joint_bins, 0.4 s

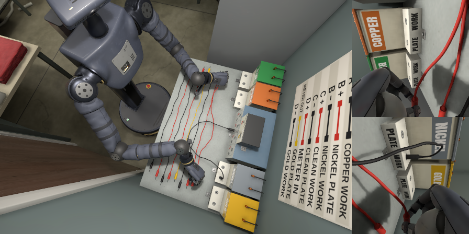R joints 41 32 -42 88 -7 -79 11, 661 -344 65, 13 -72 -68, 99 13 6, 0, tips 15 37 124, 16 60 125, 7 45 63, -10 41 57, -21 40 52. L joints 23 15 -33 105 -37 -98 1, 546 273 64, 0 81 -58, -100 -1 -2, 1, tips 17 -35 124, 16 -57 125, 7 -44 65, -10 -40 58, -21 -40 52. Torso joints 664. Base. Camera 573 -275 975, -17 20 -97, 88 48 -5

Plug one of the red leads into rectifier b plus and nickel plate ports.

127 130 157 157 155 102 142 0 128 128 128 128 128 128 128 128 128 128 129 127 127 129 127 121 147 125 179 159 140 102 0 128 128 128 128 128 128 128 127 127 128 127 127 128 127 127 128 128 128 128
